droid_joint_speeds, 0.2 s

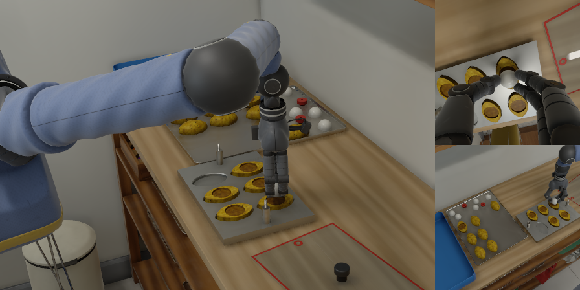R joints 134 58 -132 124 -75 15 -91, 613 -391 72, 1 0 -100, -48 -88 0, 25, tips 0 -24 177, 15 23 178, -15 24 179. Torso joints 536. Base. Camera -160 -1623 958, 40 79 -47, 87 -48 -6

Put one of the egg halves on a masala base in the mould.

[-0.09, 0.01, -0.01, 0.00, 0.04, -0.08, 0.00, 0.93, 0.000, 0.000, 0.000, 0.000, 0.000, 0.000, 0.000, 0.000, 0.000, 0.000, 0.000, 0.000, 0.00]
